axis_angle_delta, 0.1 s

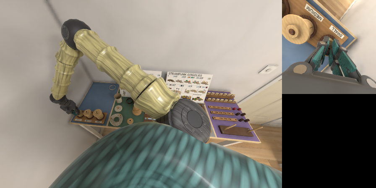R 779 8 90, -1 -1 -100, 58 81 -1, 11. Base. Camera 97 -58 850, 38 -47 -79, -78 -63 0

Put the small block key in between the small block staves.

position: 0.0 0.0 -0.8; rotation: 0.11 -0.99 0.08 0.1; gripper: 0.7
base: 0.0 0.0 0.0
